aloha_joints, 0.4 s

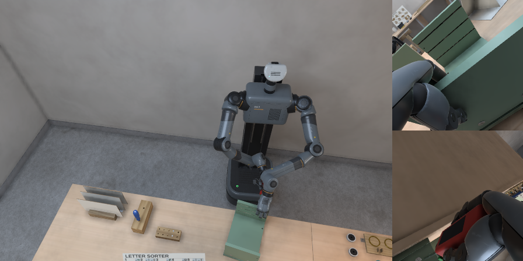R joints 61 23 -124 94 -30 -78 22, 472 27 42, 97 -22 -2, 18 85 -49, 35, tips 17 21 123, 26 71 125, 6 73 124, -14 66 121. L joints 56 27 -68 81 30 -60 60, 659 -19 118, 2 0 -100, -97 23 -2, 9, tips 16 -35 123, 25 -61 124, 6 -61 124, -14 -61 121. Torso joints 685. Base. Camera 1434 -253 1778, -64 -10 -77, -12 99 -4
[0.977, 0.468, -1.193, 1.409, 0.519, -1.040, 1.049, 0.09, 0.016, -0.035, 0.123, 0.025, -0.061, 0.124, 0.006, -0.061, 0.124, -0.014, -0.061, 0.121, 1.069, 0.399, -2.173, 1.636, -0.521, -1.354, 0.378, 0.37, 0.017, 0.021, 0.123, 0.026, 0.071, 0.125, 0.006, 0.073, 0.124, -0.014, 0.066, 0.121, 0.685, 0.000, 0.000, 0.000]

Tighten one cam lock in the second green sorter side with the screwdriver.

[0.970, 0.450, -1.206, 1.369, 0.525, -1.019, 1.045, 0.00, 0.024, -0.080, 0.095, 0.023, -0.035, 0.111, 0.006, -0.048, 0.118, -0.013, -0.054, 0.119, 1.076, 0.413, -2.171, 1.631, -0.523, -1.332, 0.388, 0.21, 0.021, 0.064, 0.106, 0.023, 0.039, 0.113, 0.006, 0.052, 0.115, -0.016, 0.066, 0.121, 0.684, 0.000, 0.000, 0.000]
